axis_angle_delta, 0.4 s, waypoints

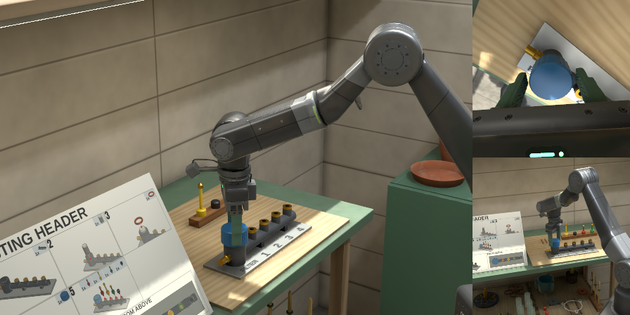R 608 -282 90, 0 0 -100, -3 -100 0, 70. Camera 792 1131 796, -12 -93 -35, -99 14 -1

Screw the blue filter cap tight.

position: 0.0 0.0 0.0; rotation: 0.00 0.00 1.00 51.2
